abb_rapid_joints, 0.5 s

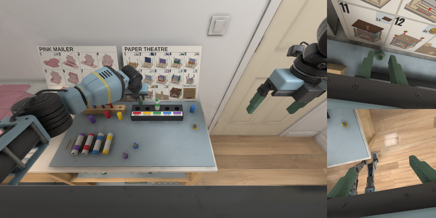R joints 109 66 -76 121 -81 102 -124, 390 -313 1096, 1 0 -100, 0 -100 0, 110. L joints 89 14 -86 53 62 -64 44, 670 133 859, 34 0 -94, -1 -100 0, 31. Torso joints 478. Base. Head 0 50. Camera 140 0 1395, 64 0 -77, 0 -100 0
T_ROB_R: MoveAbsJ [108.5,66.1,-76.4,120.8,-81.4,102.4,-124.2], vmax, fine, tool0;
T_ROB_R: g_MoveTo 110.0;
T_ROB_L: MoveAbsJ [88.5,13.9,-85.8,53.0,62.2,-64.2,43.7], vmax, fine, tool0;
T_ROB_L: g_MoveTo 31.0;
Set_torso [478.2];
Set_base [0.0,0.0,0.0];
Set_head [0.0,50.1];

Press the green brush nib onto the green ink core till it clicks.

T_ROB_L: MoveAbsJ [86.3,12.3,-85.8,49.1,61.3,-61.5,42.4], vmax, fine, tool0;
Set_base [-0.1,0.0,0.0];
